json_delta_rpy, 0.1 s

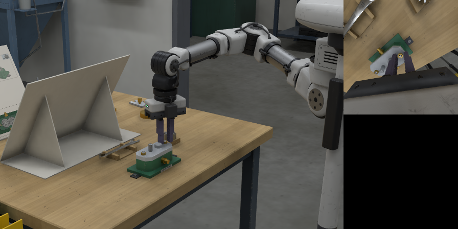R 585 303 71, 0 0 -100, -23 -97 0, 18. Base. Camera -591 1314 683, 71 -62 -33, -66 -75 0

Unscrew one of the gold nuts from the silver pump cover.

{"arm": {"position": {"x": 0.1, "y": 0.1, "z": 0.4}, "rotation": {"roll": -0.1, "pitch": 0.1, "yaw": -11.3}}}
